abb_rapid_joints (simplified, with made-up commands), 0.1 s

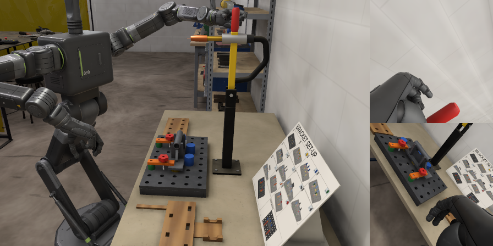R joints 85 90 -94 109 110 -51 -40, 377 -381 172, 0 0 -100, 64 77 0, 42, tips 15 18 124, 24 75 125, 6 75 125, -10 40 66, -22 39 59. L joints 126 37 -122 75 142 1 67, 683 138 586, 40 -92 0, -92 -40 0, 36, tips 15 -12 124, 15 -81 125, 6 -43 74, -10 -40 66, -21 -39 59. Torso joints 376. Base. Camera 1112 -1037 670, -44 81 -39, 88 48 0
T_ROB_R: MoveAbsJ [85.2,89.6,-94.2,108.8,110.2,-50.8,-40.4], v10, fine, tool0;
T_ROB_R: g_MoveTo 42.3;
T_ROB_R: Set_thumb [14.8,17.9,124.2];
T_ROB_R: Set_index [23.5,75.0,125.3];
T_ROB_R: Set_middle [6.2,75.4,125.4];
T_ROB_R: Set_ring [-9.7,40.1,65.8];
T_ROB_R: Set_little [-21.5,39.4,59.0];
T_ROB_L: MoveAbsJ [125.8,37.4,-122.4,75.4,141.6,1.1,67.5], v10, fine, tool0;
T_ROB_L: g_MoveTo 35.6;
T_ROB_L: Set_thumb [15.3,-11.7,124.3];
T_ROB_L: Set_index [15.1,-81.4,125.3];
T_ROB_L: Set_middle [6.3,-43.3,74.2];
T_ROB_L: Set_ring [-9.8,-40.2,65.8];
T_ROB_L: Set_little [-21.0,-38.6,59.2];
Set_torso [376.1];
Set_base [0.0,0.0,0.0];

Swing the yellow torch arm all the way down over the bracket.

T_ROB_R: Set_thumb [14.8,18.0,124.2];
T_ROB_R: Set_middle [6.2,75.0,125.3];
T_ROB_R: Set_ring [-9.7,40.1,65.9];
T_ROB_R: Set_little [-21.4,39.4,59.1];
T_ROB_L: MoveAbsJ [126.5,31.8,-126.0,72.7,143.7,3.6,69.4], v300, fine, tool0;
T_ROB_L: g_MoveTo 35.8;
T_ROB_L: Set_thumb [15.4,-11.5,124.3];
T_ROB_L: Set_index [15.2,-81.5,125.3];
T_ROB_L: Set_middle [6.3,-43.3,74.3];
T_ROB_L: Set_ring [-9.8,-40.1,65.9];
T_ROB_L: Set_little [-20.7,-38.7,59.2];
